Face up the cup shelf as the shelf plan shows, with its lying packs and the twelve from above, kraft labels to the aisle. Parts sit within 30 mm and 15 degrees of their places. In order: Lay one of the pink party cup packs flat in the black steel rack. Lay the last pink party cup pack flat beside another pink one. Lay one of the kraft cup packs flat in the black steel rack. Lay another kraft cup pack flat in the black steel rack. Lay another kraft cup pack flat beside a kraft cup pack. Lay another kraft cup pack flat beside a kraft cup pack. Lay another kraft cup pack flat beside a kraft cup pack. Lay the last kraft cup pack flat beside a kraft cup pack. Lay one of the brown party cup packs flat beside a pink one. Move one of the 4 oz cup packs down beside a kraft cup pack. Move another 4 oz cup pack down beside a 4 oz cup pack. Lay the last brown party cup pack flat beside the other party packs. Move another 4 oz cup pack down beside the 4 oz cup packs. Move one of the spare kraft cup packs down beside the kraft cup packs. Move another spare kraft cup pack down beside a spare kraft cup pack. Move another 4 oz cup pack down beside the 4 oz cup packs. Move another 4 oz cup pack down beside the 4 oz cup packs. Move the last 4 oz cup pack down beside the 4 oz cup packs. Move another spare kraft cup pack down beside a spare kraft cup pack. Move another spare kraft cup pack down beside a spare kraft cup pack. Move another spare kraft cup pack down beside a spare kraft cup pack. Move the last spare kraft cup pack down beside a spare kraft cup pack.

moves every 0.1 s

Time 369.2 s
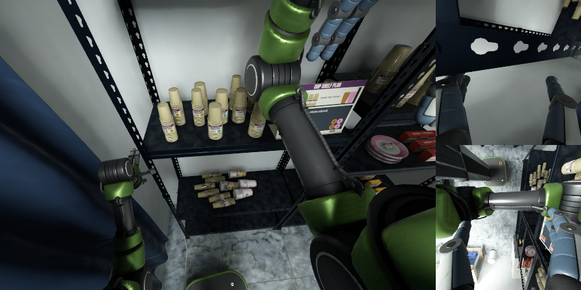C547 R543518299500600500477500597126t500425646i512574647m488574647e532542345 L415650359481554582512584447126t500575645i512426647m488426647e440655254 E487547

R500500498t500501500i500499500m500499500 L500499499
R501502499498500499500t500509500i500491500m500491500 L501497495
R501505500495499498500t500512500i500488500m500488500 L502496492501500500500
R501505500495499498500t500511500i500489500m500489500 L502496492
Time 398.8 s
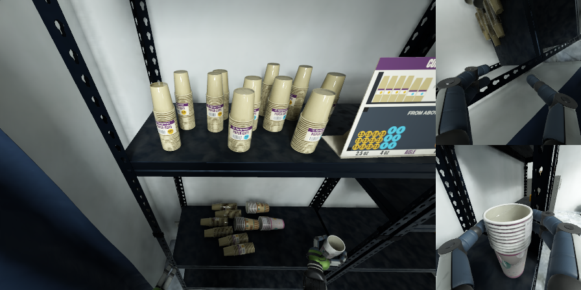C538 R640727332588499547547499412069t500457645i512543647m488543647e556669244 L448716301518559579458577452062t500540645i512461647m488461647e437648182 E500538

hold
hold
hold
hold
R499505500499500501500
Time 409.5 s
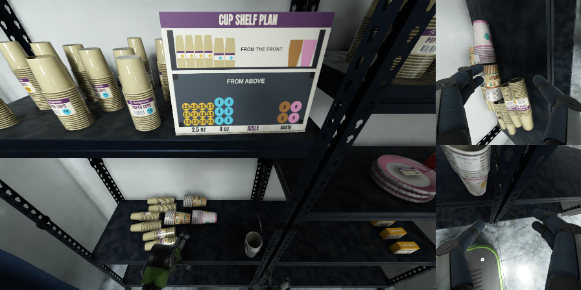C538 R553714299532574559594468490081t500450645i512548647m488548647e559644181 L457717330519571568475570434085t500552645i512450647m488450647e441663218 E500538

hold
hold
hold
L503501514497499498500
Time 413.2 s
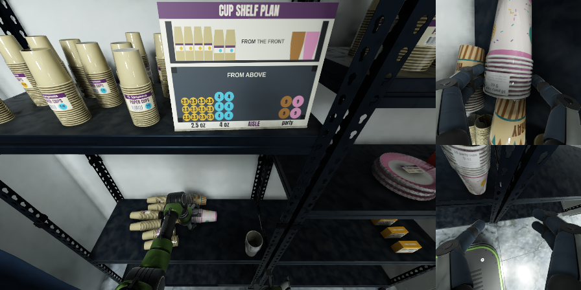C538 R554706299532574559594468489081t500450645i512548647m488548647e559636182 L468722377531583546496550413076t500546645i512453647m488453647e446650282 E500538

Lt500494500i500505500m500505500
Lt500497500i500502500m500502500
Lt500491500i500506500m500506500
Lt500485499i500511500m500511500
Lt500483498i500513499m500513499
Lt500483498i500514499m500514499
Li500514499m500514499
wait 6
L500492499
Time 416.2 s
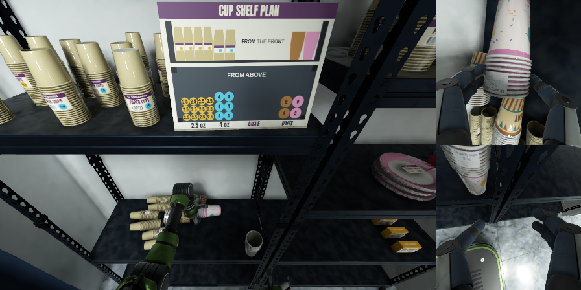C538 R554706299532574559594468489081t500450645i512548647m488548647e559636182 L476710377521589540508540409070t500542645i512455647m488455647e449649285 E500538

L525498497486481503500
L522497496486481504500
L520497496486481503500
L519497495487481503500
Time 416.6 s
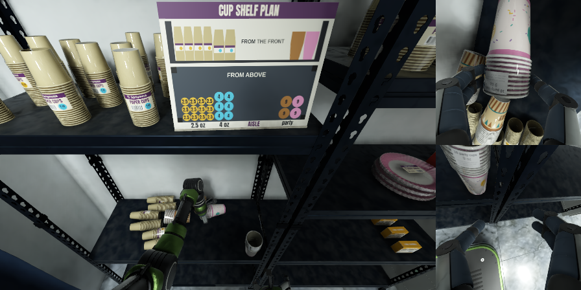C538 R554706299532574559594468489081t500450645i512548647m488548647e559636182 L483709376509595529528525407070t500542645i512455647m488455647e454645291 E500538

L518496495487480503500
L518496494487480502500
L518495493486481502500
L518494493487481502500
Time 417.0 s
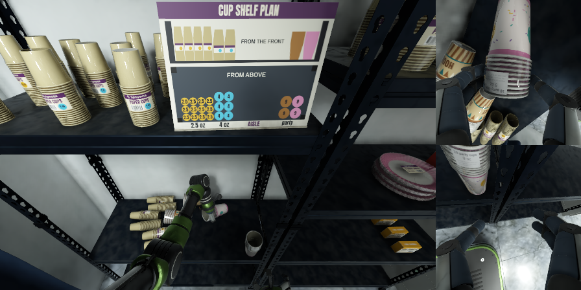C538 R554706299532574559594468489081t500450645i512548647m488548647e559636182 L488709374501599516546514412070t500542645i512455647m488455647e458640297 E500538

L518493493487481502500
L518492492487480501500
L518491492487480501500
L518491492487480501500
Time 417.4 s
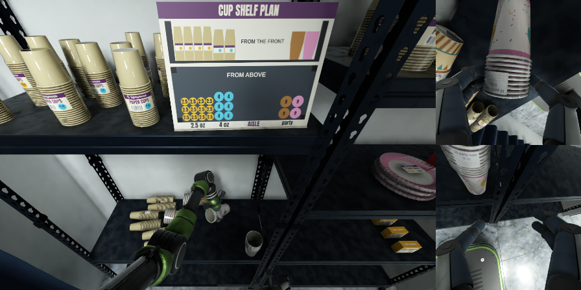C538 R554706299532574559594468489081t500450645i512548647m488548647e559636181 L495706371497600499567501426070t500542645i512455647m488455647e461636302 E500538

L518491492487480501500
L518491491487480500500
L518491491487480500500
L518491491487480500500
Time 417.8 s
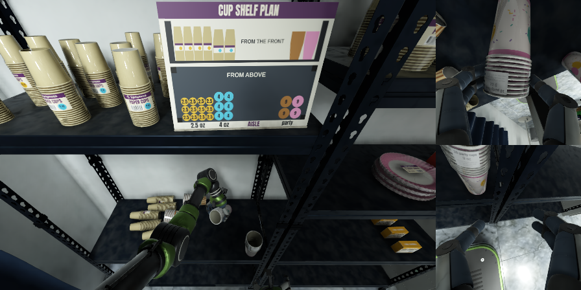C538 R554706299532574559594468489081t500450645i512548647m488548647e559636181 L501703368498598482582492444070t500542645i512455647m488455647e463632306 E500538

L519491491486481500500
L519490491486481500500
L519489492486480500500
L519489492487480500500
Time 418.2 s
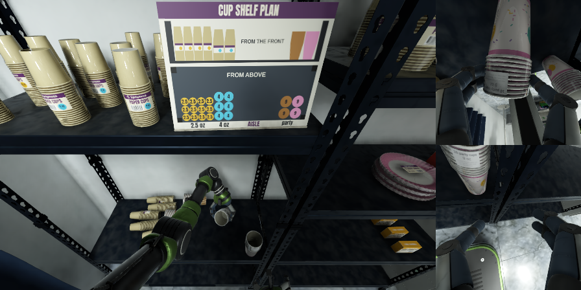C538 R554706299532574559594468489081t500450645i512548647m488548647e559636181 L508700364503594467593485466070t500542645i512455647m488455647e464629309 E500538

L520488493487480499500
L520488493487481499500
L520487494486481499500
L521486494486481499500
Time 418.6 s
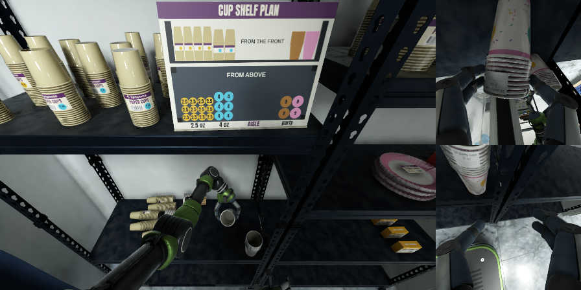C538 R554706299532574559594468489081t500450645i512548647m488548647e559636181 L515696362512588454598481491070t500542645i512455647m488455647e465627310 E500538

L521486495486481499500
L521485496486481499500
L521485497485481498500
L522485498485481498500
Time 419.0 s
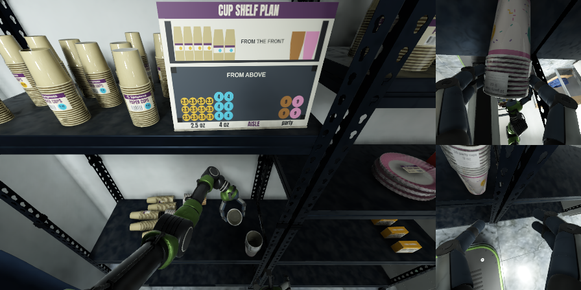C538 R554706299532574559594468489081t500450645i512548647m488548647e559636181 L522691361525579443597481516070t500542645i512455647m488455647e465627310 E500538

L523485498485481498500
L523485499485482498500
L523486500485482498500
L523486501485482498500
